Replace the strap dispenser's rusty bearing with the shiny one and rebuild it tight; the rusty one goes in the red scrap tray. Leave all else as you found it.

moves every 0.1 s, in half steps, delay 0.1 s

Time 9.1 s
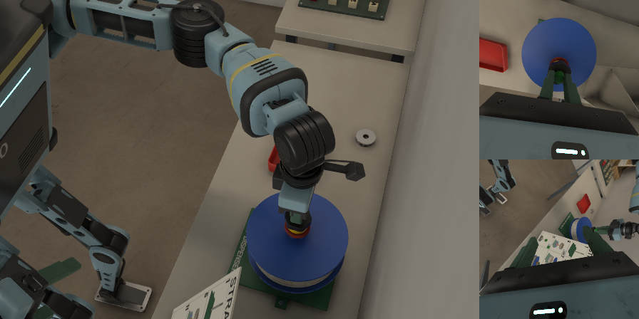C554 R422677322535566566555429543088e333652255 L510706368501600500468500405019e467655433

R490504502530510499500 L498456502500504500500
R494504504536512498500 L497468514500510500500
R500504510536512498500 L495488526500516500500
R507502520536512500500 L494508540500526500500
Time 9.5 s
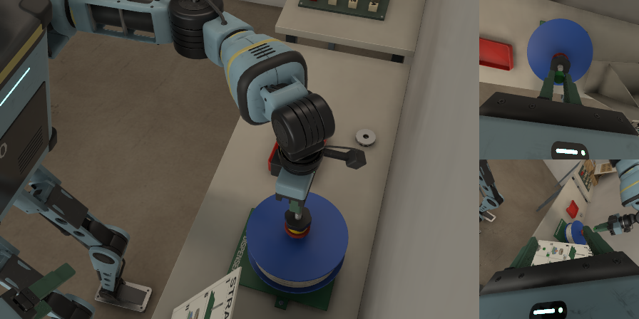C554 R420678322541550577557421521088e325650257 L510698370501600500463500407019e468651435

R513500525536512502500 L492520550500534502500
R522500535536510502500 L491524556500538502500e511510566
R528500545536508504500 L491524556500538500500
R539500556536508506500 L491526556502538500500
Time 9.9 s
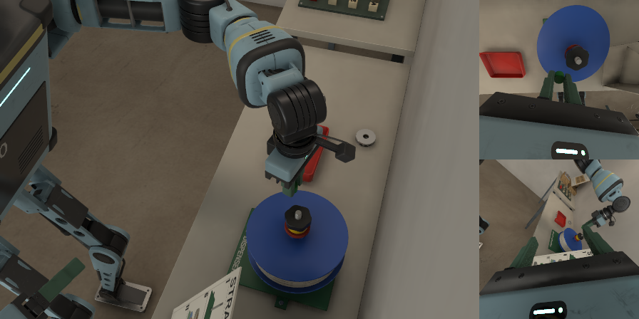C554 R424678329547528584558419495088e325651257 L508702381501600499441500419019e470653447

R551500566536508508500 L491528556502538502500
R559500575532506509500 L491524556500538502500
R566504581526506509500e604564501 L491526556500540502500
R568506583521508511500 L491536556500540500500
